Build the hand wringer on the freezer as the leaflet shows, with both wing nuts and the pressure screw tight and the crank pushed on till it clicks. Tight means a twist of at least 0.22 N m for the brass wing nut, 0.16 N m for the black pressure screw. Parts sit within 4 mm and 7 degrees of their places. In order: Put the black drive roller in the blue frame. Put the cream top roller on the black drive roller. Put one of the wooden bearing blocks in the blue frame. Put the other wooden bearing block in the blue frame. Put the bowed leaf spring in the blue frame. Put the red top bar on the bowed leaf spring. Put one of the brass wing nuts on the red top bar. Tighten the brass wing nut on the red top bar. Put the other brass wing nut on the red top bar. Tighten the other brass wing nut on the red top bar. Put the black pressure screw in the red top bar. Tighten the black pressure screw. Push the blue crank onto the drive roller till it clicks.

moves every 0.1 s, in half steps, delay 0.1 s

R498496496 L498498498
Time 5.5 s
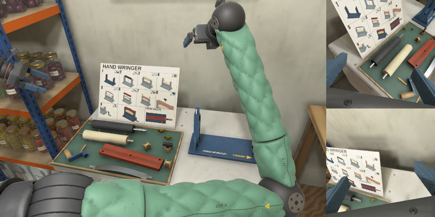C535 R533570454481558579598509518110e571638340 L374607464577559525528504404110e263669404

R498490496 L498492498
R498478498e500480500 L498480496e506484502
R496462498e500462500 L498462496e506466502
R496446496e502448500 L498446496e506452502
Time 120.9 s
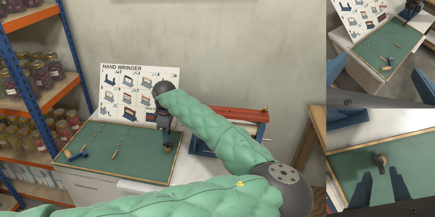C535 R497662428500600500473500404030e547593312 L346587431577559525528504404110e235649371

R500548498
R498540496
R498520498
hold
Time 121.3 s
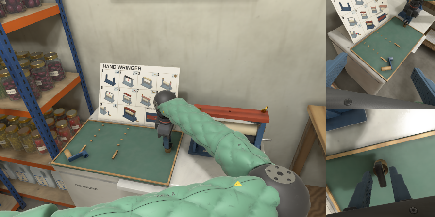C535 R498670428500600499473499404030e547595313 L346587431577559525528504404110e235649371

hold
R498496498500500500470
hold
hold
hold
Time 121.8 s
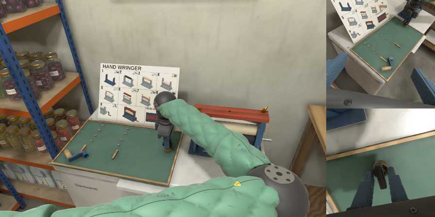C535 R498671428500600499473499404011e547596313 L346587431577559525528504404110e235649371

hold
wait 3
R498474496
R500450496
R502426498502498500500
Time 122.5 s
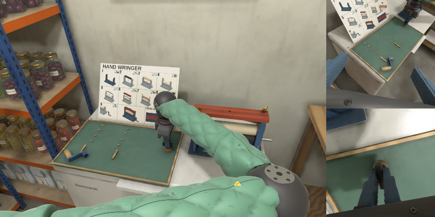C535 R498668428500600499473499404011e547594312 L346587432577559525528504404110e235649371

R506412498500494500500
R518398499500486500500
R530394498500480500500
R538390498500476500500
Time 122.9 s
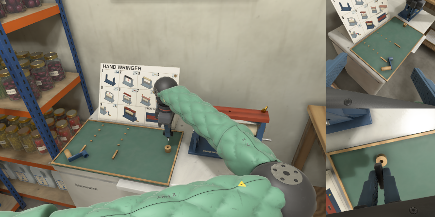C535 R499653428500600500477500403011e548591311 L346587431577559525528504404110e235649371

R536392498500474500500
R536392498500474500500
R538388498500474500500
R542396498500472498500
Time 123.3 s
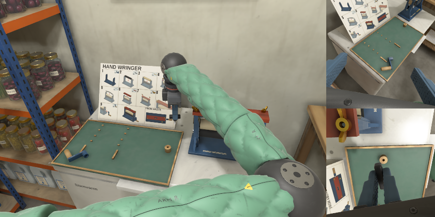C535 R509628428499600500498500400011e549586308 L346587431577559525528504404110e235649371

R548404499500468498500
R552426499500464500500
R556448499500462500500
R558466497500460498500
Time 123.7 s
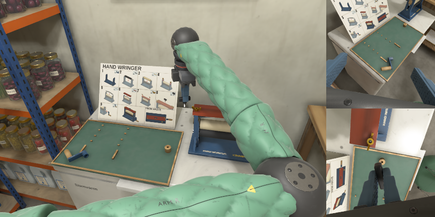C535 R517612428500600500518500402011e549585308 L346587431577559525528504404110e235649371

R556480497500462498500
R556488497500462500500
R556494499500462500500
R556496499502462498500
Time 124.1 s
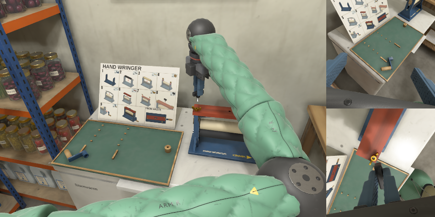C535 R531607428499600499548500412011e549583306 L346587431577559525528504404110e235649371

R556500499502462498500
R556504497500462500500
R556508497500462500500
R558514497500460500500
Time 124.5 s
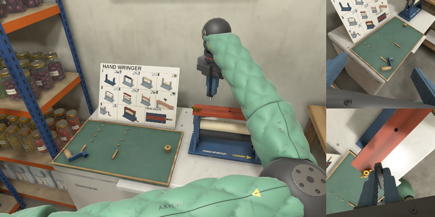C535 R542608429500600500567500426011e549582305 L346587431577559525528504404110e235649371

R556518497500462498500
R554522497502464498500
R548524497502466498500
R534528498500476500500
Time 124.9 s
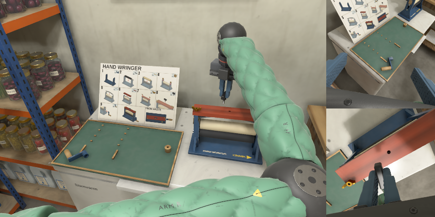C535 R554613429500600500585500447011e550581304 L346587431577559525528504404110e235649371

R518530499500486500500
R506520498
R500504496
hold
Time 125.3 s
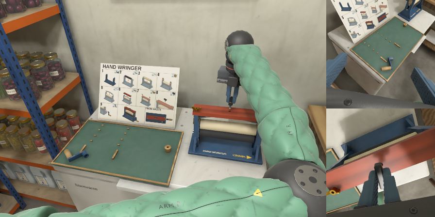C535 R559619429500600500591500458011e550581303 L346587432577559525528504404110e235649371

hold
hold
hold
R498508498
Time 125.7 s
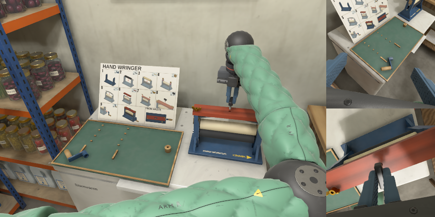C535 R559619429500600500591500458011e550581303 L346587431577559525528504404110e235649371

R496518498
R496520498
R498516498
R498518498
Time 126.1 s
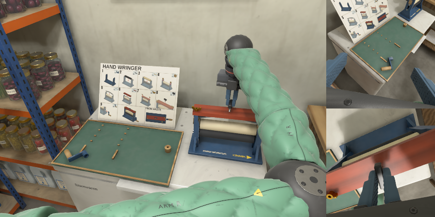C535 R559623429500600500591500458011e550581302 L346587431577559525528504404110e235649371

R498516498500506500500
R498508498500544500500
R496500498502586500500
R496500498500612500500
